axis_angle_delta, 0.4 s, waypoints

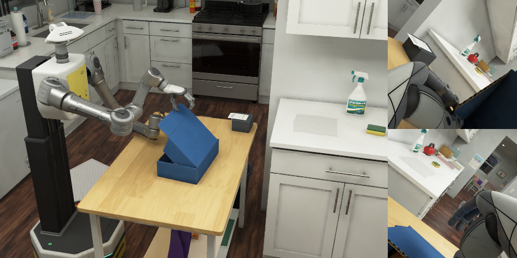R 678 52 298, 27 1 -96, 96 2 27, 63, tips 12 12 134, 25 91 136, 6 91 135, -12 92 131. L 715 150 126, 83 -54 -16, -54 -84 0, 1, tips 17 -38 134, 24 -56 135, 6 -55 135, -12 -50 131. Base. Camera 1169 -2017 1245, -18 87 -45, 98 21 0

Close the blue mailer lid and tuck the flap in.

right position: -1.1 0.1 -1.9; rotation: -0.01 -1.00 0.01 1.2; gripper: 6.5; thumb: -0.1 -0.3 0.0; index: 0.0 0.0 0.0; middle: 0.0 0.0 0.0; ring: 0.0 0.0 0.0
left position: 0.0 0.0 0.0; rotation: -0.20 0.08 -0.98 0.4; gripper: 0.0; thumb: 0.0 -1.4 -0.5; index: -0.1 0.7 -0.3; middle: -0.1 0.7 -0.4; ring: 0.0 0.1 0.0
